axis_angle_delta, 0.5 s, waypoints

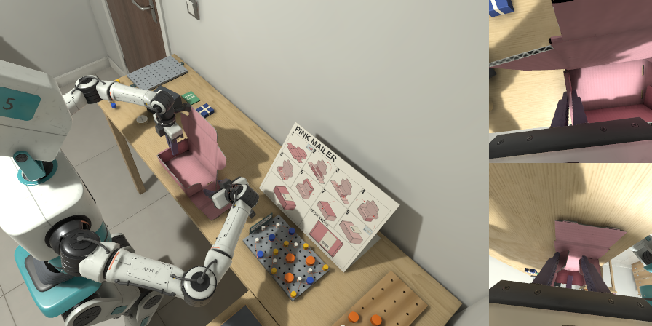R 512 -162 34, 2 74 -67, -100 3 -1, 54. L 497 81 40, 0 2 -100, -2 -100 -2, 9. Base. Camera 123 -796 1125, 40 47 -79, 76 -65 0

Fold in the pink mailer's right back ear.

right position: -1.9 5.4 -0.8; rotation: 0.98 0.20 0.10 2.2; gripper: 5.4
left position: 0.0 0.0 -0.1; rotation: 0.99 -0.02 0.13 0.9; gripper: 0.5
